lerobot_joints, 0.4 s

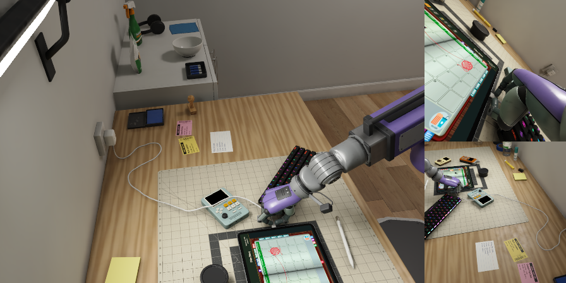R joints -61 75 34 -23 -37 29, 382 524 1, 11 1 -99, 71 70 8, 0, tips 18 37 104, 19 56 104, 7 32 72, -8 29 66, -17 31 58. Torso joints 566. Camera 57 1143 821, 52 -61 -60, -78 -62 -5
{"j1.pos": -60.8, "j2.pos": 74.9, "j3.pos": 33.5, "j4.pos": -23.1, "j5.pos": -37.2, "j6.pos": 28.7, "grip.pos": 0, "thumb_x.pos": 17.9, "thumb_y.pos": 37.0, "thumb_z.pos": 104.2, "index_x.pos": 19.1, "index_y.pos": 56.2, "index_z.pos": 103.8, "middle_x.pos": 7.0, "middle_y.pos": 32.4, "middle_z.pos": 72.4, "ring_x.pos": -7.8, "ring_y.pos": 29.1, "ring_z.pos": 65.9, "little_x.pos": -17.1, "little_y.pos": 31.3, "little_z.pos": 58.4, "t1.pos": 566.4}

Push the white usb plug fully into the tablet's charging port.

{"j1.pos": -61.6, "j2.pos": 75.0, "j3.pos": 35.5, "j4.pos": -25.4, "j5.pos": -38.5, "j6.pos": 32.4, "grip.pos": 0, "thumb_x.pos": 18.1, "thumb_y.pos": 38.9, "thumb_z.pos": 102.2, "index_x.pos": 19.7, "index_y.pos": 51.5, "index_z.pos": 101.2, "middle_x.pos": 6.9, "middle_y.pos": 32.3, "middle_z.pos": 72.2, "ring_x.pos": -7.9, "ring_y.pos": 29.1, "ring_z.pos": 64.4, "little_x.pos": -16.5, "little_y.pos": 31.4, "little_z.pos": 59.1, "t1.pos": 566.4}
